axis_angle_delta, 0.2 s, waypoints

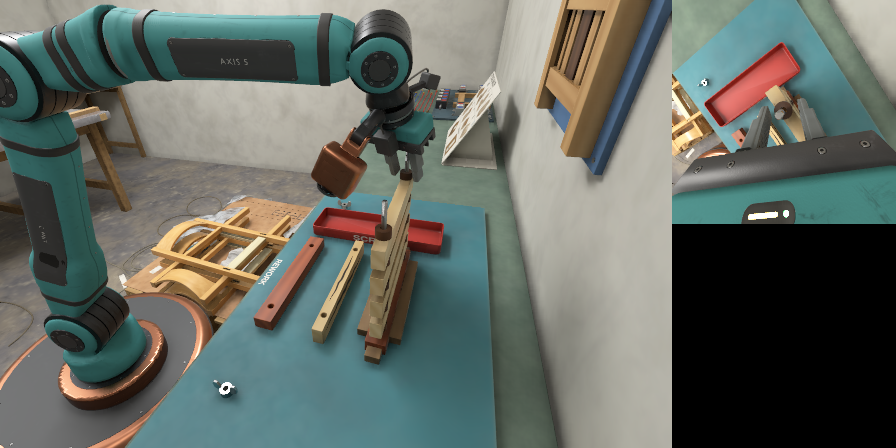R 794 272 1017, 14 38 -91, 94 -35 0, 38. Camera 889 -302 1270, -33 78 -54, 93 36 -4

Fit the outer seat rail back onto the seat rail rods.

position: -0.3 -0.7 0.5; rotation: -0.26 -0.94 -0.21 0.1
